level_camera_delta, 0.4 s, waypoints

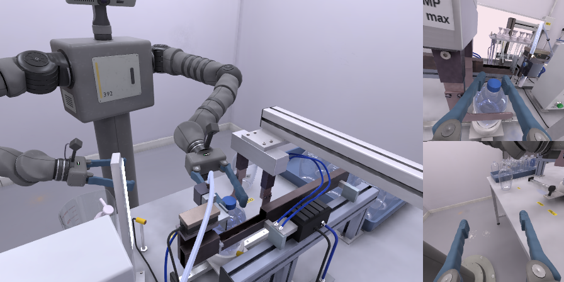R -249 477 683, 85 31 42, 44 0 -90, 124. L 61 375 445, 43 17 -89, -90 0 -43, 40. Camera 564, 2 45 89, 100 -5 0

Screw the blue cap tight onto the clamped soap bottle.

R500500500 L501499499500451500500
